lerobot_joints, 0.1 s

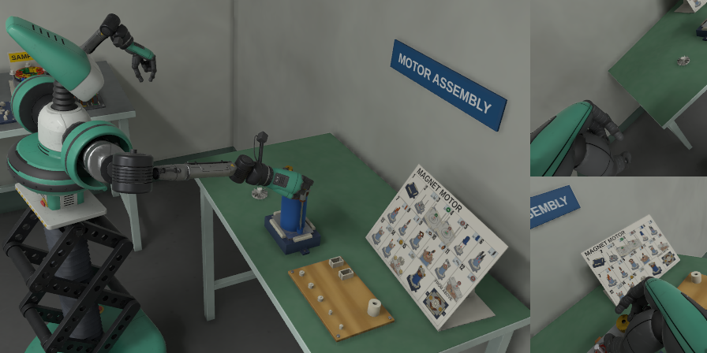R joints 36 116 -45 112 35 -24 151, 516 -547 244, 80 27 -53, 33 -95 0, 19, tips 15 23 125, 15 70 126, 6 44 74, -10 40 66, -22 39 60. L joints 84 58 -35 123 -94 101 -146, 410 184 338, -1 0 -100, -91 42 1, 8, tips 15 -31 124, 15 -63 126, 7 -44 74, -10 -40 66, -22 -39 59. Torso joints 259. Base. Camera -489 -1546 1161, 55 64 -54, 77 -63 3
{"right_j1.pos": 36.2, "right_j2.pos": 116.3, "right_j3.pos": -45.2, "right_j4.pos": 112.2, "right_j5.pos": 35.5, "right_j6.pos": -24.3, "right_j7.pos": 150.8, "right_grip.pos": 20, "right_thumb_x.pos": 15.2, "right_thumb_y.pos": 23.1, "right_thumb_z.pos": 124.6, "right_index_x.pos": 15.1, "right_index_y.pos": 70.4, "right_index_z.pos": 125.6, "right_middle_x.pos": 5.9, "right_middle_y.pos": 43.8, "right_middle_z.pos": 73.8, "right_ring_x.pos": -9.6, "right_ring_y.pos": 40.4, "right_ring_z.pos": 66.4, "right_little_x.pos": -21.5, "right_little_y.pos": 38.9, "right_little_z.pos": 59.9, "left_j1.pos": 83.8, "left_j2.pos": 57.9, "left_j3.pos": -35.3, "left_j4.pos": 122.9, "left_j5.pos": -93.9, "left_j6.pos": 101.2, "left_j7.pos": -146.3, "left_grip.pos": 8, "left_thumb_x.pos": 15.4, "left_thumb_y.pos": -31.0, "left_thumb_z.pos": 124.1, "left_index_x.pos": 15.3, "left_index_y.pos": -63.3, "left_index_z.pos": 125.5, "left_middle_x.pos": 6.7, "left_middle_y.pos": -43.9, "left_middle_z.pos": 74.3, "left_ring_x.pos": -9.7, "left_ring_y.pos": -40.3, "left_ring_z.pos": 66.2, "left_little_x.pos": -21.6, "left_little_y.pos": -39.2, "left_little_z.pos": 59.3, "t1.pos": 258.8, "forward.pos": 0.0, "left.pos": 0.0, "turn_left.pos": 0.0}

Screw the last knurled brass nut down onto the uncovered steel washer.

{"right_j1.pos": 36.2, "right_j2.pos": 116.3, "right_j3.pos": -45.2, "right_j4.pos": 112.2, "right_j5.pos": 35.6, "right_j6.pos": -24.5, "right_j7.pos": 150.8, "right_grip.pos": 20, "right_thumb_x.pos": 15.3, "right_thumb_y.pos": 22.9, "right_thumb_z.pos": 124.7, "right_index_x.pos": 15.6, "right_index_y.pos": 70.3, "right_index_z.pos": 125.8, "right_middle_x.pos": 5.8, "right_middle_y.pos": 43.8, "right_middle_z.pos": 73.9, "right_ring_x.pos": -9.6, "right_ring_y.pos": 40.4, "right_ring_z.pos": 66.5, "right_little_x.pos": -21.0, "right_little_y.pos": 39.7, "right_little_z.pos": 59.3, "left_j1.pos": 83.8, "left_j2.pos": 57.9, "left_j3.pos": -35.3, "left_j4.pos": 123.0, "left_j5.pos": -93.9, "left_j6.pos": 101.2, "left_j7.pos": -146.3, "left_grip.pos": 8, "left_thumb_x.pos": 15.4, "left_thumb_y.pos": -31.3, "left_thumb_z.pos": 124.2, "left_index_x.pos": 14.8, "left_index_y.pos": -62.4, "left_index_z.pos": 125.0, "left_middle_x.pos": 6.7, "left_middle_y.pos": -43.9, "left_middle_z.pos": 74.3, "left_ring_x.pos": -9.6, "left_ring_y.pos": -40.3, "left_ring_z.pos": 66.1, "left_little_x.pos": -21.2, "left_little_y.pos": -38.9, "left_little_z.pos": 58.7, "t1.pos": 258.8, "forward.pos": -0.1, "left.pos": 0.0, "turn_left.pos": 0.0}
